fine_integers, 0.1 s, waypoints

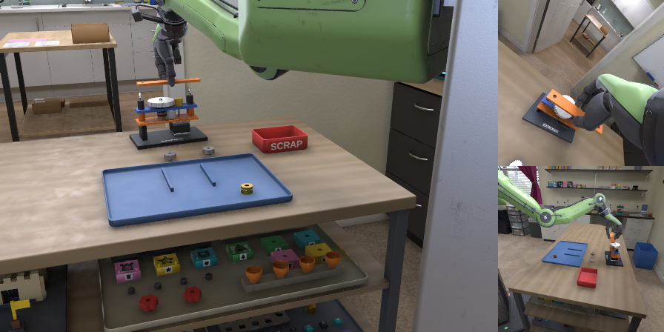R 655 -436 1016, -5 -8 -100, 81 -59 1, 17, tips 15 29 124, 24 62 125, 7 62 125, -10 41 58. Base. Camera -135 445 1245, 51 -78 -36, -84 -54 -1
65510,-43643,101601,27547,14048,-1182,1745,1501,2946,12444,2371,6185,12538,703,6198,12541,-1002,4127,5807,0,0,0

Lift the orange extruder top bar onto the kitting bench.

61657,-41373,99601,27346,14619,-1184,295,1605,4170,12133,2288,5583,12343,647,5626,12310,-1000,4176,5704,13,0,1
